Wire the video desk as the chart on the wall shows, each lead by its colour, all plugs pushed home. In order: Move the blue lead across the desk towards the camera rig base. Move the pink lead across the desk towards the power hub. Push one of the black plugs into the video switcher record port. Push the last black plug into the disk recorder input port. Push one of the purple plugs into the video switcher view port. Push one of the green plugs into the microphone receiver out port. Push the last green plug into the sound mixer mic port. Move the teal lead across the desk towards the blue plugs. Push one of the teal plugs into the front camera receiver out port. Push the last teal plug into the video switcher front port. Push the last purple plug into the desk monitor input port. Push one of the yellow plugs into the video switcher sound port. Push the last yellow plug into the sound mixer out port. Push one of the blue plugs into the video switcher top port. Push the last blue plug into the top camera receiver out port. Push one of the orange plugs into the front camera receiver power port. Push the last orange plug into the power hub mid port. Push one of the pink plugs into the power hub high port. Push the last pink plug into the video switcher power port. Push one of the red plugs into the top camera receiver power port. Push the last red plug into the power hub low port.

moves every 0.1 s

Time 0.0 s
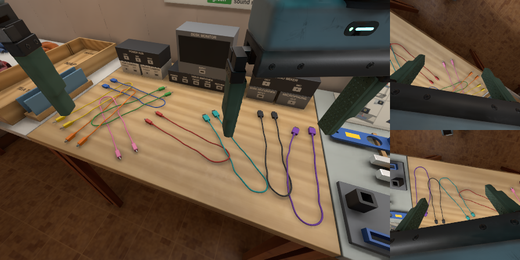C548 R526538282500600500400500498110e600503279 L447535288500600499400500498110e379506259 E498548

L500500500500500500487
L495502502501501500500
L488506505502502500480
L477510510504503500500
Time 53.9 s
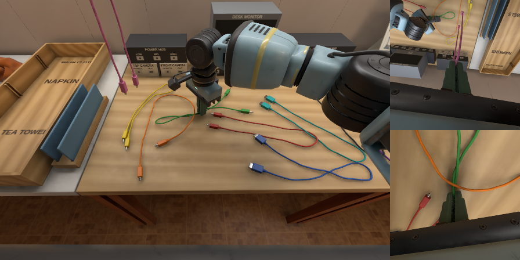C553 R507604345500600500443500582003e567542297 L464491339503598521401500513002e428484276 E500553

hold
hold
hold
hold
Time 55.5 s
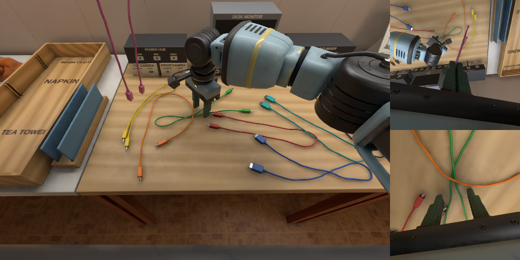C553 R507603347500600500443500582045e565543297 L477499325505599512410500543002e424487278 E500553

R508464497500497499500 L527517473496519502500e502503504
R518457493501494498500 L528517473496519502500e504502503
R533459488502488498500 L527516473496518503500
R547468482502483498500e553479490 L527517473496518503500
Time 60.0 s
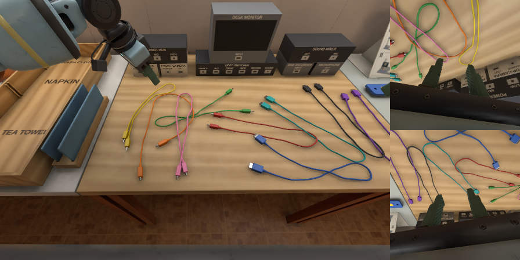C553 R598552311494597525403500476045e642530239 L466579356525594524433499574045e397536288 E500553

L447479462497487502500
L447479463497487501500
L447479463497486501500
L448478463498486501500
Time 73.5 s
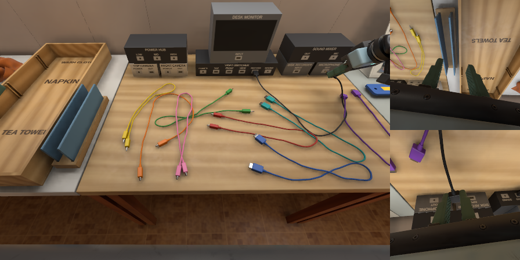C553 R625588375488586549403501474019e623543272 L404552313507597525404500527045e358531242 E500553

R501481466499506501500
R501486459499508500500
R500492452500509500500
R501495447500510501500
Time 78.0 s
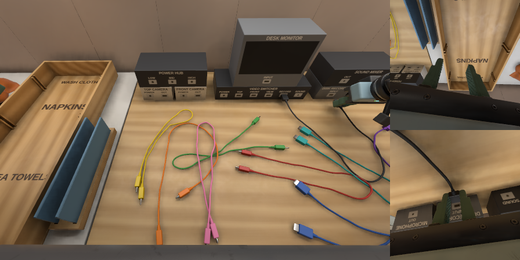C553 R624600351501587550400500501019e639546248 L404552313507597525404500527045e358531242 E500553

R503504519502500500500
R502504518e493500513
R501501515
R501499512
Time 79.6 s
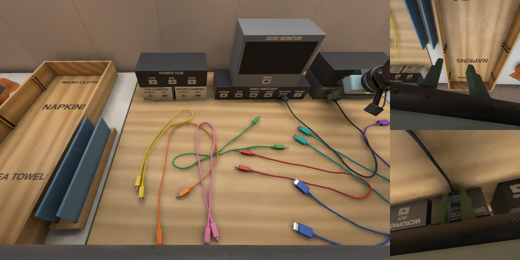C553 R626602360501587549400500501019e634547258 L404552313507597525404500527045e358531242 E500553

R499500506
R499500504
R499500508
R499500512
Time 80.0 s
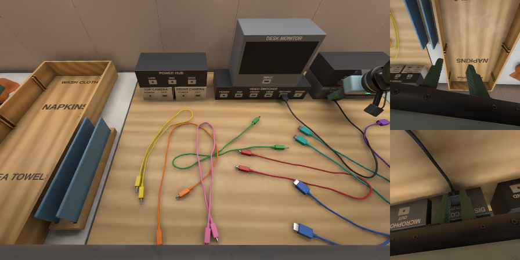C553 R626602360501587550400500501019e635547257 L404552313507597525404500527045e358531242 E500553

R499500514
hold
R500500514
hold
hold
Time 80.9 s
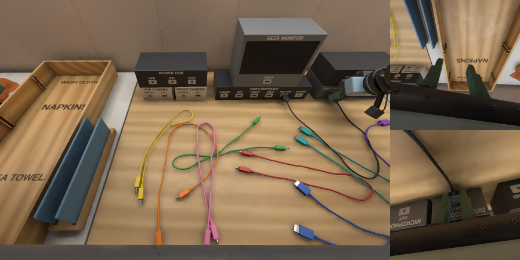C554 R626602358501585552400501502019e635547254 L404552313507597525404500527045e358531241 E500553

R496495480498500500500
R495493480
R498495490
R499500497499500501500
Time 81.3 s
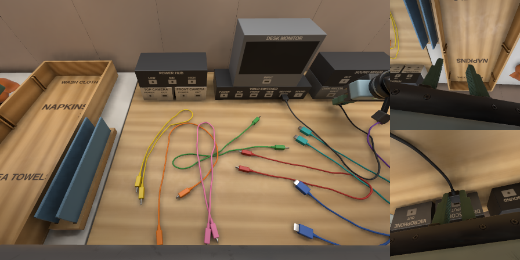C553 R624600352501586550400500502019e638546249 L404552313507597525404500527045e358531242 E500553

hold
R500500500
R501500501
R502503506
R503506511
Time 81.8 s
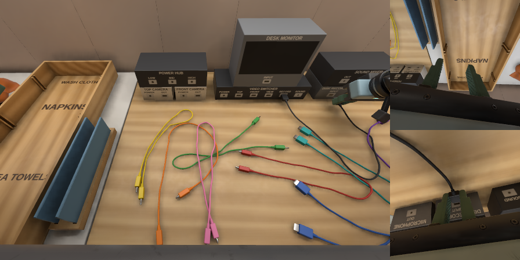C553 R625600353501587550400500502019e638546250 L404552313507597525404500527045e358531242 E500553

R503506512501500500500
R502503511
R500500510e495498510
R499499510
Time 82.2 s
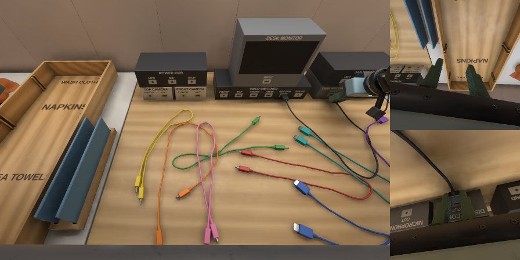C553 R625602358501586550400500502019e636547254 L404552313507597525404500527045e358531242 E500553

R500500512
R500500513
R500500512
hold
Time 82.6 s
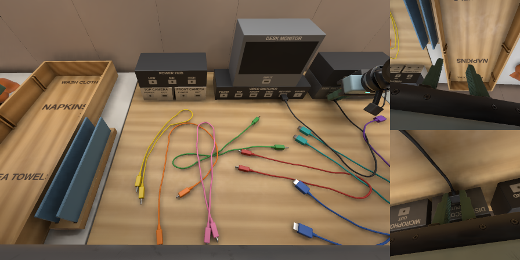C553 R626602360500587549400500501019e634547258 L404552313507597525404500527045e358531242 E500553

hold
hold
R500500504
R500500501
R499500499
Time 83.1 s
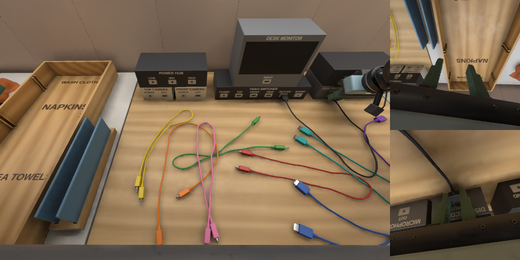C553 R626602359501587550400500502019e635547256 L404552313507597525404500527045e358531242 E500553

R499500498
hold
hold
R499500498500499500518
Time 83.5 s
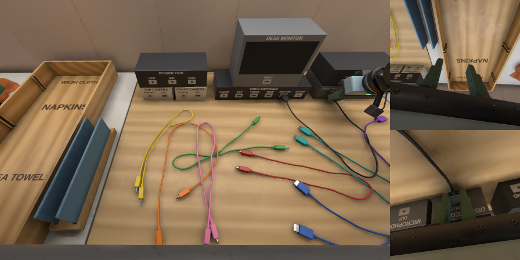C553 R626602359501586551400500502019e635547255 L404552313507597525404500527045e358531242 E500553

hold
R500500499499500500500
hold
R500495497
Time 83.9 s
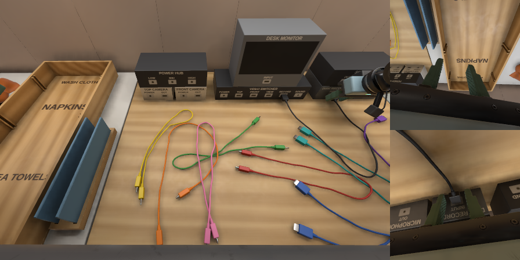C553 R625602359501586550400500501037e635547255 L404552313507597525404500527045e358531242 E500553

R500487490
R501476483
R501466476500501500500
R504464474500504500500
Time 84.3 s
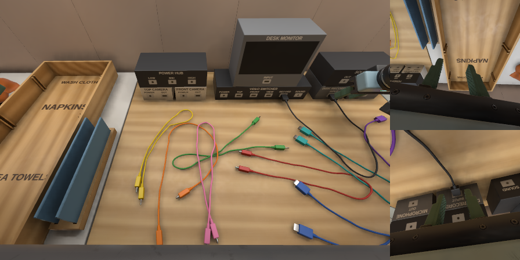C553 R626592352501586551400500502037e639544249 L404552313507597525404500527045e358531242 E500553

R510469477500510500500
R517480482500517500500
R524490488499523500500
R529498493499527500500e500496501
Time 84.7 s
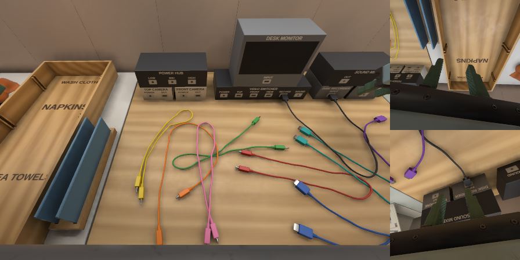C553 R632582344513586549403500526037e642541242 L404552313507597525404500527045e358531242 E500553

R531501494500530500500e499496503
R531501493500531500500
R530501492500530500500
R529502493500530500500
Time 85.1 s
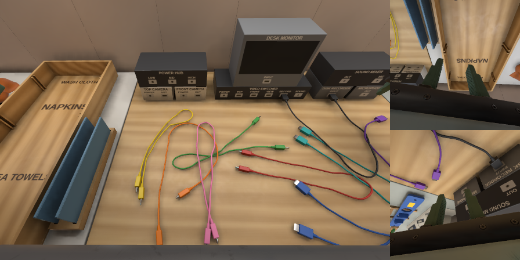C553 R646583340533586538425500566037e641540244 L404552313507597525404500527045e358531242 E500553

R528503493499529500500
R524505493499525500500
R518508494500520499500
R512513496500513499500
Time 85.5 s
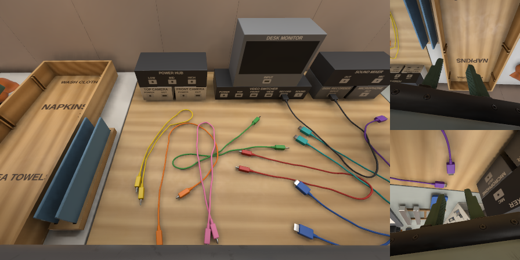C553 R656585337544587523455500589037e639541248 L404552313507597525404500527045e358531242 E500553

R505518499
R501516500500501500500
R500508500
hold
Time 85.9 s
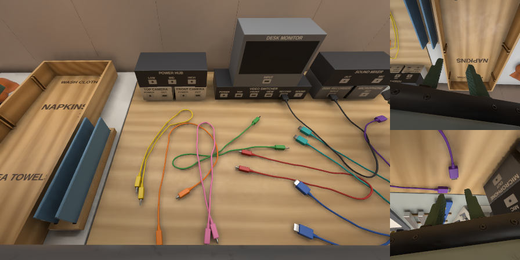C553 R658591337546587520459500591037e638543249 L404552313507597525404500527045e358531242 E500553

R500500500
hold
R499504500500502500500
R496511500500507500500
R495520501500509500500e495502510
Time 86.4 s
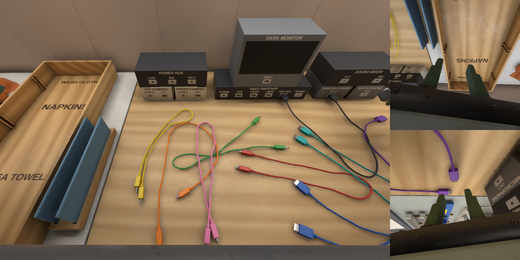C553 R657593337547587518464500593037e638544251 L404552313507597525404500527045e358531242 E500553

R495526501500508500500
R497526501500505500500
R499524500500502500500
R500516500
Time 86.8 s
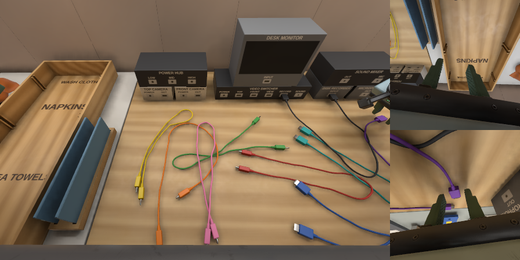C553 R656604337548587514471500596037e636546254 L404552313507597525404500527045e358531242 E500553

hold
R500501500500500500463
hold
hold
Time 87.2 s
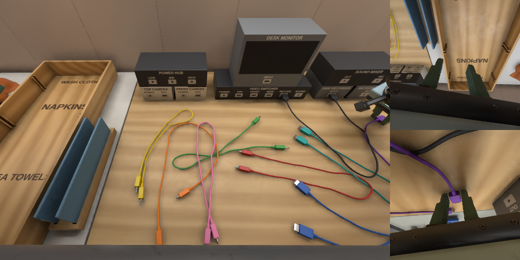C553 R656606337548587514471500596020e636547254 L404552313507597525404500527045e358531242 E500553

hold
hold
hold
R500495500
R500485500
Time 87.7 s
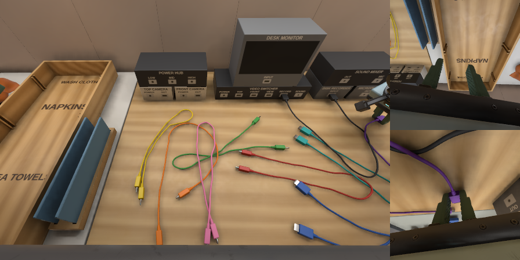C553 R656605337548587514471500596019e636546254 L404552313507597525404500527045e358531242 E500553

R498472500500499500500
R495461500500498500500
R485458500500494500500
R470463500500487500500
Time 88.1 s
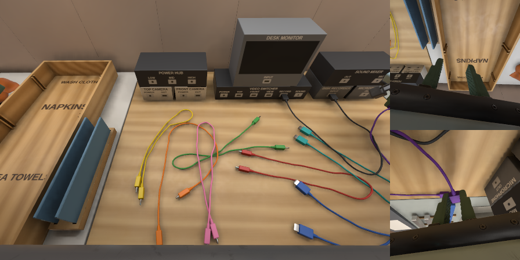C553 R653590337547587517467500594019e637542252 L404552313507597525404500527045e358531242 E500553

R455475500500481500500e503491495
R444488501500477500500e502493496
R437498500499475500500e500497500
R435501500499474500500e498500504
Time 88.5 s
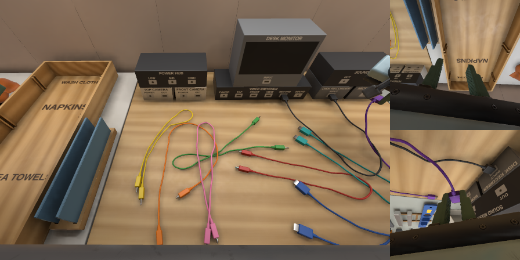C553 R630583338540586531438500578019e638540250 L404552313507597525404500527045e358531242 E500553

R434501500500473501500e497501506
R435501500500473501500e496500508
R435501499500473501500
R434500499500473501500
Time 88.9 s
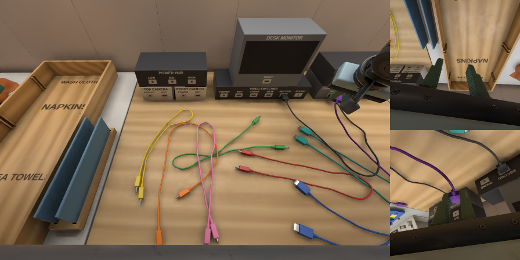C553 R601583338524586544412500547019e636540254 L404552313507597525404500527045e358531242 E500553

R435501499499474500500
R436503500499474500500e487500521
R444510505500477501500e484501522
R458518512500483501500
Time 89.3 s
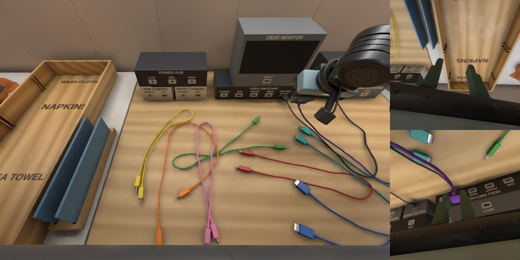C553 R574585338506587550401500511019e630541263 L404552313507597525404500527045e358531242 E500553

R475524517500490500500
R489527520500495500500
R497525519
R500521516
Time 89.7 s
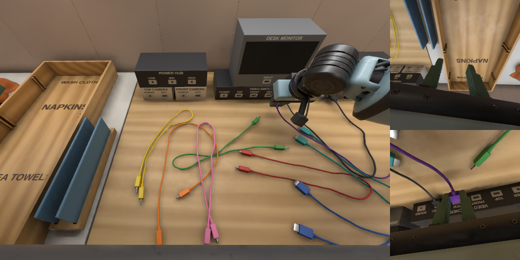C553 R567596347501587549400500501019e625546270 L404552313507597525404500527045e358531242 E500553

R501514511
hold
hold
hold
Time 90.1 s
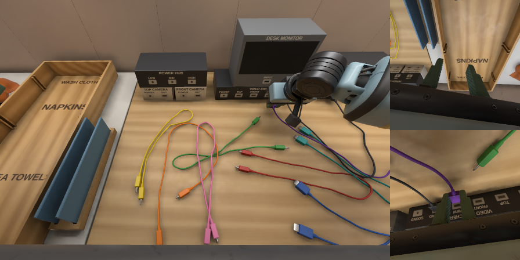C553 R567600349501587550400500501019e623548271 L404552313507597525404500527045e358531242 E500553

R500500500
R500500501
R502503507501500500500
R503505514
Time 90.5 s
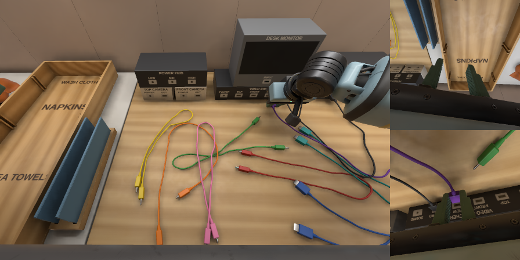C553 R567600351501586550400500501019e623548271 L404552313507597525404500527045e358531242 E500553

R503505517501500500500
R502503516e494498506
R501501513
R500499512
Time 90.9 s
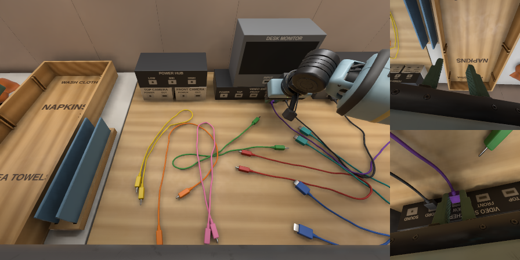C553 R569602357501586551400500501019e620548274 L404552313507597525404500527045e358531242 E500553

R500499512
R500499514
R501500513
hold
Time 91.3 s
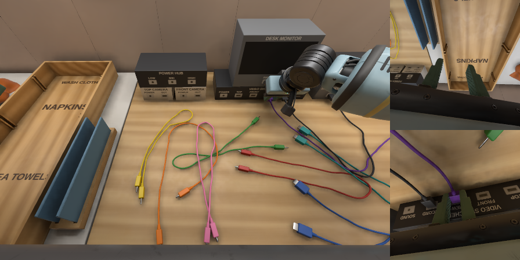C553 R568602360501587549400501501019e618548276 L404552313507597525404500527045e358531242 E500553

hold
hold
R500500505
R500500501
R500500499
